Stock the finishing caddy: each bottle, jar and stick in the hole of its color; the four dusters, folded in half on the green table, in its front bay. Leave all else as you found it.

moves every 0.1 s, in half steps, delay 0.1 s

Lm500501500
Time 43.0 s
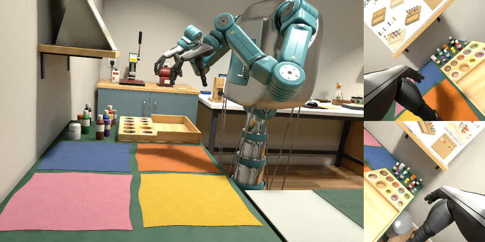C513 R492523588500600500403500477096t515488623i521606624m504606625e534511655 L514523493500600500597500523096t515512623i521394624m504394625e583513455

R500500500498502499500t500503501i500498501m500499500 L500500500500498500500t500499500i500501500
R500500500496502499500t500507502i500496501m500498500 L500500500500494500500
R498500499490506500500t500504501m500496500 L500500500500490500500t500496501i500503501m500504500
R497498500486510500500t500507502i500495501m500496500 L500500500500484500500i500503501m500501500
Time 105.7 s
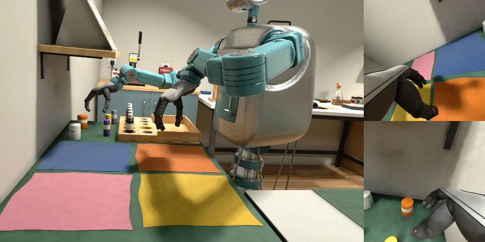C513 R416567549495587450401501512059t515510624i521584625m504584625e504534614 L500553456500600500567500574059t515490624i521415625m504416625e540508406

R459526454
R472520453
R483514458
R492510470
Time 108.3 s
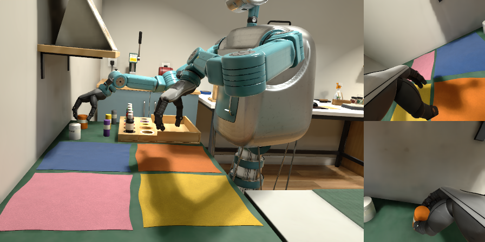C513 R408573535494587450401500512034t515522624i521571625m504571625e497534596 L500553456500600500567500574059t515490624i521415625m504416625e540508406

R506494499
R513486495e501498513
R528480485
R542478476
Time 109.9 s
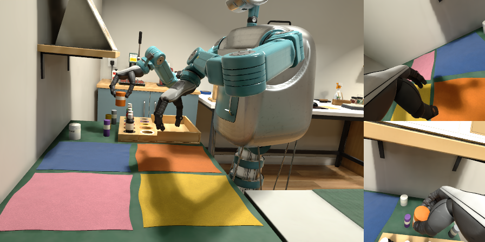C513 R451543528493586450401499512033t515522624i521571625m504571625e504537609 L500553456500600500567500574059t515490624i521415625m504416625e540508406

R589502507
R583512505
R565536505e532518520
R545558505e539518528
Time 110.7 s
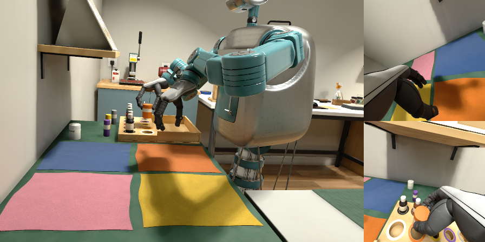C513 R475556531494587450401500512033t515522624i521571625m504571625e518544618 L500553456500600500567500574059t515490624i521415625m504416625e540508406

R499530502
R500518500
R500508500
hold
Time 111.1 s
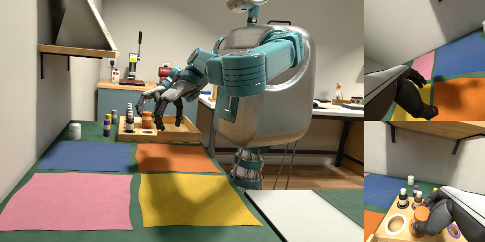C513 R476563531494587450401500512033t515522624i521571625m504571625e521545619 L500553456500600500567500574059t515490624i521415625m504416625e540508406

hold
R500500500
R500502500
R498502499502500501500
R500502497
R500502497
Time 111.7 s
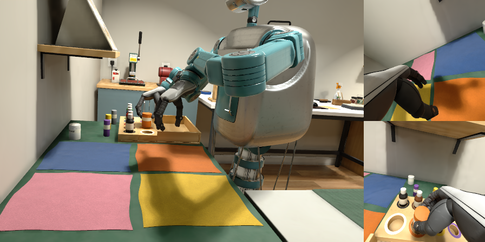C513 R475564531494587451401500512033t515522624i521571625m504571625e521546619 L500553456500600500567500574059t515490624i521415625m504416625e540508406

R500506500
R500508500
R500510500
R500510500
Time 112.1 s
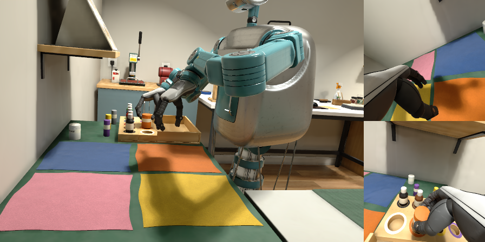C513 R475565530494587451401499512033t515522624i521571625m504571625e522546619 L500553456500600500567500574059t515490624i521415625m504416625e540508406

R500510500
R500510500
R500510500
R500508500
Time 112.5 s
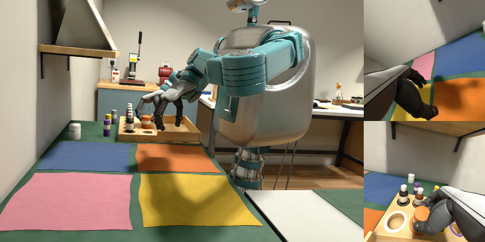C513 R475567530493587451401499512033t515522624i521571625m504571625e523547619 L500553456500600500567500574059t515490624i521415625m504416625e540508406

R500508500
R500508500
R500510500
R500510500
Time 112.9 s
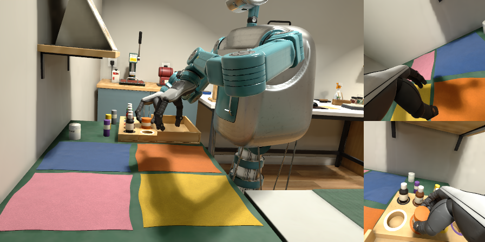C513 R475569530493587451401499512033t515522624i521571625m504571625e524547619 L500553456500600500567500574059t515490624i521415625m504416625e540508406

R502510501
R502510501
R500510500
R500510500
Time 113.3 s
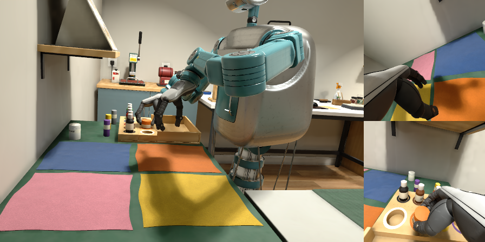C513 R475571530493587451401499512033t515522624i522571625m504571625e525547619 L500553456500600500567500574059t515490624i521415625m504416625e540508406

R500500500
hold
hold
hold
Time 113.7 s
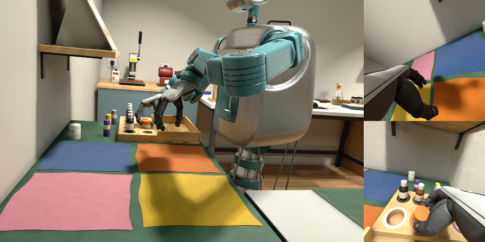C513 R475571530494587451401499512033t516522624i522570625m504571625e525547619 L500553456500600500567500574059t515490624i521415625m504416625e540508406

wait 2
Rt500511498i499492498m501496499
Rt500505500i499497500m500498500
Rt500499500i500501500m500501500
Rt500499500
Rt500499500i500502500m500502500
Rt500498500i500502500m500502500
Rt500496500i500505500m500505500
Rt500493500i500507500m500507500
Ri500506500m500506500
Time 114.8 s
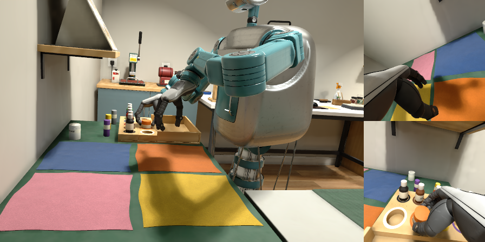C513 R475571530494587451401499512041t516518624i521574625m504574625e525547619 L500553456500600500567500574059t515490624i521415625m504416625e540508406

Rm500504500
Ri500502500
hold
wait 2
R499492502t500499500i500501500m500501500
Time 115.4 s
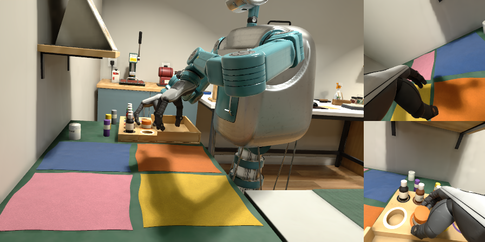C513 R475571530493587451401499512053t515513624i521581625m504581625e525547619 L500553456500600500567500574059t515490624i521415625m504416625e540508406

R500480503t500498500i500503500m500503500
R502462504t500497500
R502448504500500497500
R497434500i500501500m500501500
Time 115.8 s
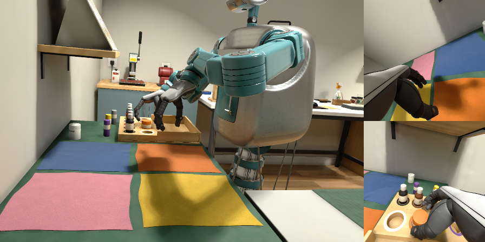C513 R476566531494587451401499512057t515511624i521583625m504583625e524547619 L500553456500600500567500574059t515490624i521415625m504416625e540508406

R487428494
R460442484e449482469
R434462475e447480465
R418482474
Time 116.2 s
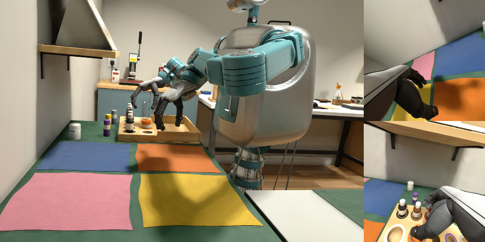C513 R470553529494587451401500512059t515510624i522584625m504584625e515544615 L500553456500600500567500574059t515490624i521415625m504416625e540508406

R412496472
R410504471
R410512471
R413524470
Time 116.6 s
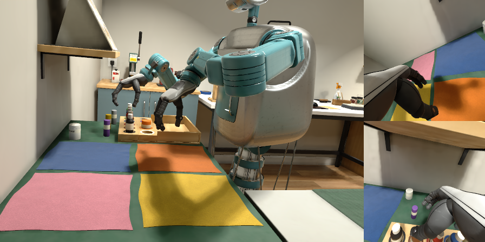C513 R451552523495587451401501512059t515510624i522584625m504584625e506541606 L500553456500600500567500574059t515490624i521415625m504416625e540508406

R418534471
R421540473e479490461
R424544473e479490461
R429546472e482492456
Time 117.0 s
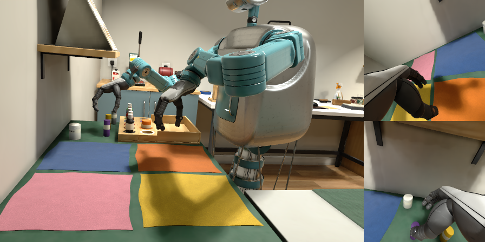C513 R434559517495587451401501512059t515510624i522584625m504584625e501539597 L500553456500600500567500574059t515490624i521415625m504416625e540508406

R435546471e484492450
R442540468e485488448
R451536465e485484445
R459530461
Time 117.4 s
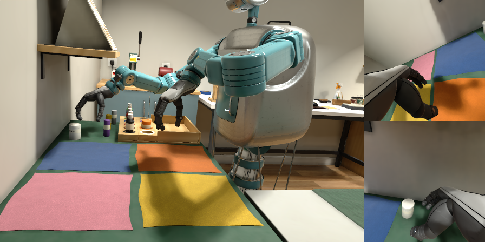C513 R421568510495587451401501512059t515510624i522584625m504584625e497536586 L500553456500600500567500574059t515490624i521415625m504416625e540508406

R466524458
R477518457
R488514462
R495510472
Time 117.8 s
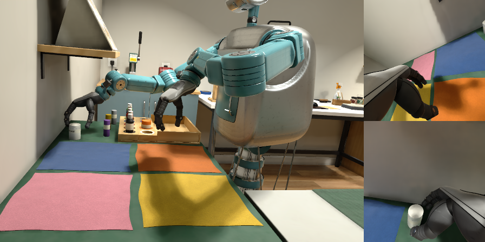C513 R414572501495587451401501512059t515510624i522584625m504584625e494532574 L500553456500600500567500574059t515490624i521415625m504416625e540508406

R498508482
R498504489
hold
hold
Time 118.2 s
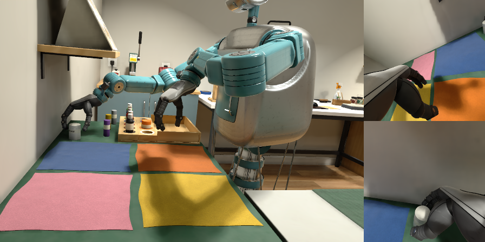C513 R414573497494587451401500512059t515510624i522584625m504584625e494530569 L500553456500600500567500574059t515490624i521415625m504416625e540508406

hold
Rt500505500i500495500m500495500
hold
Rt500505500i500495500m500495500
Rt500504500i500495500m500495500
Rt500504500i500495500m500495500
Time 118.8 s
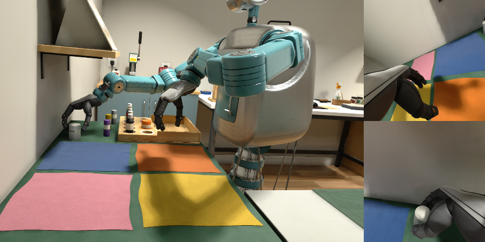C513 R414573498494587451401500512050t516514625i521579625m504579625e494530569 L500553456500600500567500574059t515490624i521415625m504416625e540508406

Rt499504500i500495500m500495500
Rt499504500i500495500m500495500
Rt500504500i500495500m500495500
Rt500504500i500495500m500495500
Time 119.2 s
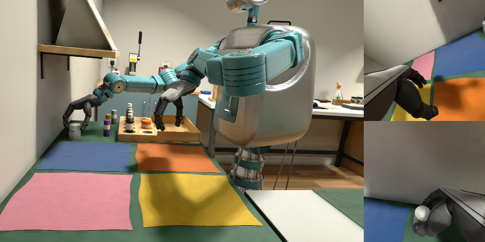C513 R414573498494587451401500512039t515519625i521573625m504573625e494530569 L500553456500600500567500574059t515490624i521415625m504416625e540508406

Rt500500499i500495500m500501500
Rt500505499i500498499m500499499
Rt501511498i499496499m500498499
Rt501513498i499495498m500496499
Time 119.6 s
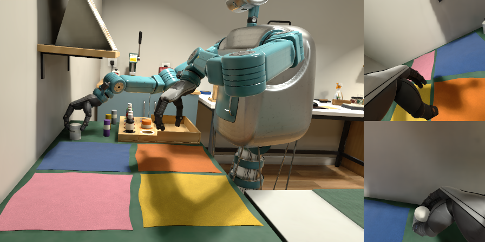C513 R414573498494587451401500512036t515519624i522569626m504571625e494530569 L500553456500600500567500574059t515490624i521415625m504416625e540508406

Rt501509499i499495499m500497500
hold
hold
Rt500509498i500494499m501497499
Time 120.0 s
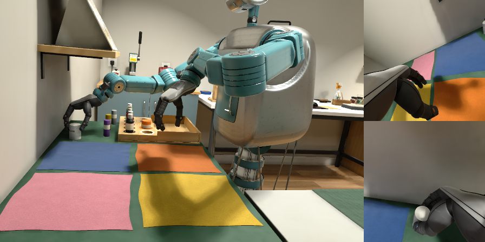C513 R414573498494587451401500512034t515521624i521570625m504571625e494530569 L500553456500600500567500574059t515490624i521415625m504416625e540508406

hold
hold
R506492502t500510499m500496499
R518484503i500494499
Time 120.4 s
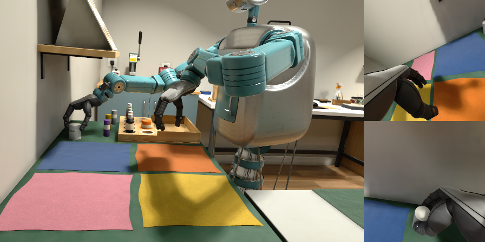C513 R414573498494587451401500512034t515521624i521570625m504571625e494530569 L500553456500600500567500574059t515490624i521415625m504416625e540508406

R535478505
R551476507t501511498i500493499
R568472511t501512497i499492498
R578466514t501513497m500495498
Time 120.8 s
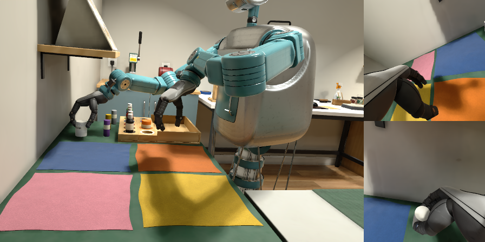C513 R421569499494587451401500512034t515521625i522570625m504571625e496535575 L500553456500600500567500574059t515490624i521415625m504416625e540508406

R580452515e514520546
R576438514e507508539
R568426514e500498527
R562420517e496494519
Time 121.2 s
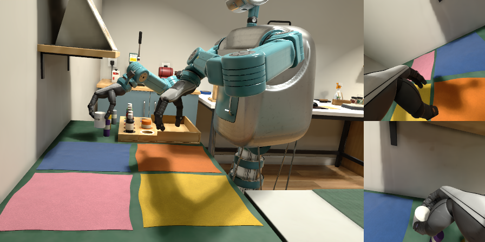C513 R437560502494587451401500512034t515521624i521569625m504570625e500540584 L500553456500600500567500574059t515490624i521415625m504416625e540508406

R564426521e496494517
R573440522e500498517
R585460526e508508520
R591480528e517516522
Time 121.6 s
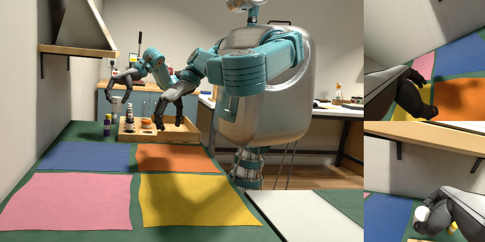C513 R451545506494587451401500512034t515521624i521569625m504570625e500539588 L500553456500600500567500574059t515490624i521415625m504416625e540508406

R592496526e524522522
R589508524e528524520
R575532519e534528524
R556554515
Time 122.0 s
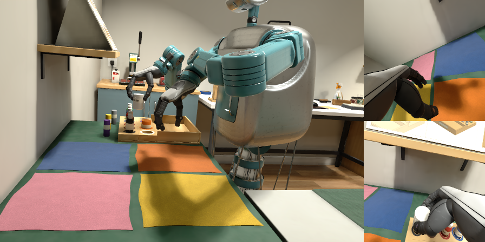C513 R470543512494587450401500512034t515521624i521569625m504570625e504543593 L500553456500600500567500574059t515490624i521415625m504416625e540508406

R531566508
R515568503
R504560501
R502546501
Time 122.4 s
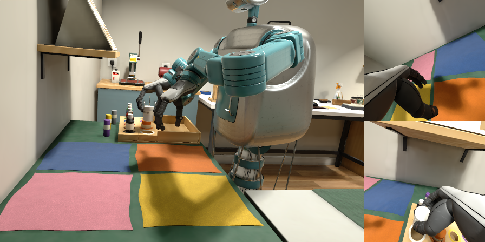C513 R478556514494587451401500512034t515521624i521569625m504570625e513549599 L500553456500600500567500574059t515490624i521415625m504416625e540508406

R499532502
R500522500
R500512500e500498507
hold
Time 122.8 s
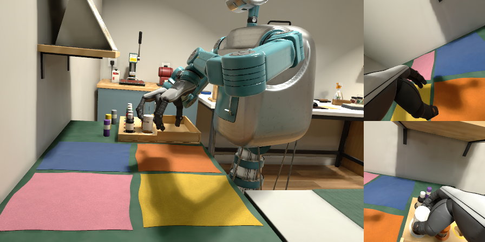C513 R479563514495587451401501512034t515521624i521569625m504570625e517551602 L500553456500600500567500574059t515490624i521415625m504416625e540508406

hold
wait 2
R498500499
R497502498
R497502498503500500500
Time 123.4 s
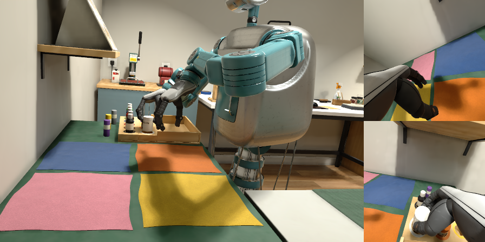C513 R478564514494587451401500512034t515521624i521569625m504570625e516550602 L500553456500600500567500574059t515490624i521415625m504416625e540508406

R498504499
R498508499
R500510500
R499510502
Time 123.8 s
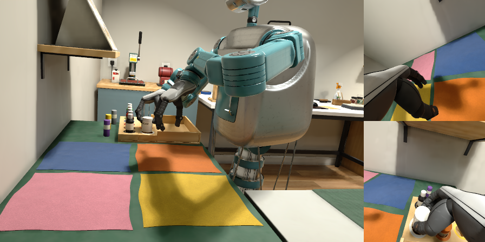C513 R478565514495587452401501512034t515521624i521569625m504570625e516550602 L500553456500600500567500574059t515490624i521415625m504416625e540508406

R500510500
R500510500
R500508500
R500508500
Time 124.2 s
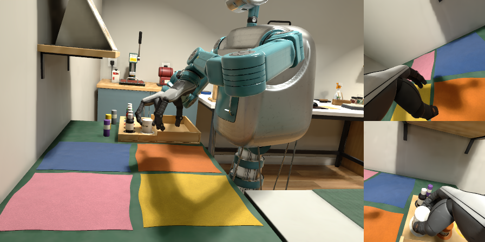C513 R478567514495587452401501512034t515521624i521569625m504570625e517551602 L500553456500600500567500574059t515490624i521415625m504416625e540508406

R500510500
R500510500
R499510502
R500510500
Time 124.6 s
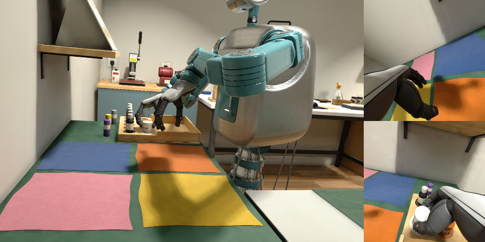C513 R478569514495587452401501512034t515521624i521569625m504570625e518551602 L500553456500600500567500574059t515490624i521415625m504416625e540508406

R502510501
R500508500
R500508500
R500510500t500513497i500493498m500496499
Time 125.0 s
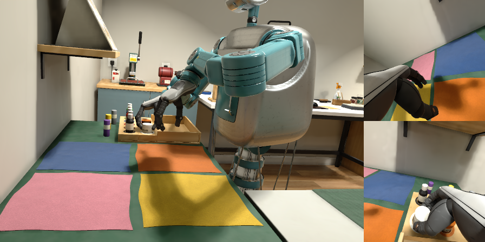C513 R478571514495587452401501512034t515521624i521569625m504570625e519552603 L500553456500600500567500574059t515490624i521415625m504416625e540508406

hold
R500500500
hold
hold
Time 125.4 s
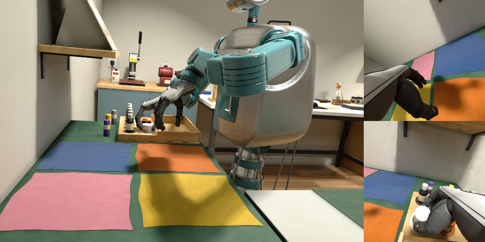C513 R478572514494587452401500512034t515521624i521569625m504570625e519552603 L500553456500600500567500574059t515490624i521415625m504416625e540508406

R500500500
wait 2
Rt500510498i500494499
Rt500504500i500498500m500499500
Rt500499500i500501500m500501500
Rt500499500i500501500m500501500
Rt500499500i500502500m500502500
Rt500498500i500502500m500503500
Rt500495500i500506500m500506500
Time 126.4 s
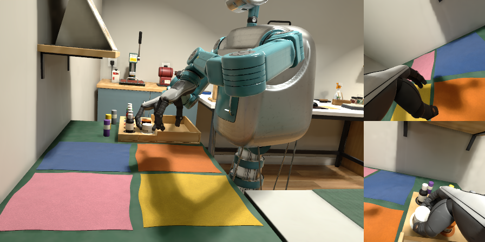C513 R478572514495587452401501512037t515519624i521571625m503572625e519552603 L500553456500600500567500574059t515490624i521415625m504416625e540508406

Rt500493500i500508500m500507500
Rt500495500
Ri500504500m501503500
hold
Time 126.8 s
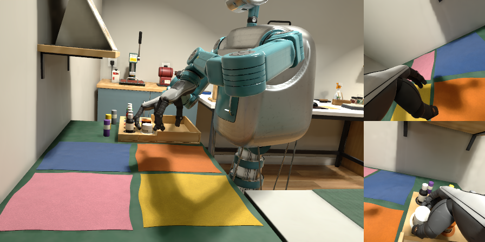C513 R478572514495587452401501512051t514513624i521579625m503579625e519552603 L500553456500600500567500574059t515490624i521415625m504416625e540508406

Rt501500500
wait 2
R502490501t500501500i500499500m500499500
R502478504t500503500i500497500m500498500
R502458504497500500500t500503500i500498500m500499500
